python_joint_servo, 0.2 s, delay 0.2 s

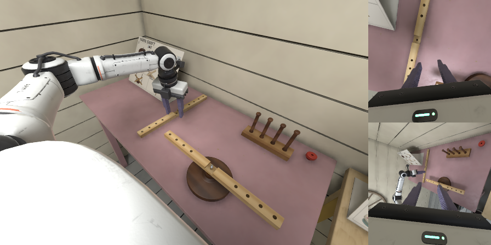R joints 107 50 -72 99 -55 72 -117, 460 -72 1274, 17 74 -65, -3 -66 -75, 54. L joints 76 67 -80 88 80 -80 38, 513 444 926, 16 3 -99, 30 -95 2, 54. Torso joints 402. Base. Head 41 43. Camera 132 55 1376, 55 48 -69, 66 -75 0
right.servo_j([1.873, 0.876, -1.262, 1.730, -0.957, 1.253, -2.042])
right.gripper.move(0.054)
left.servo_j([1.332, 1.175, -1.394, 1.531, 1.396, -1.388, 0.670])
left.gripper.move(0.054)
torso.move(0.402)
base.move(0.000, 0.000, 0.000)
head.move(0.719, 0.755)

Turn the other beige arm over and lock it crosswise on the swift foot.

left.servo_j([1.272, 1.150, -1.378, 1.276, 1.458, -1.266, 0.137])
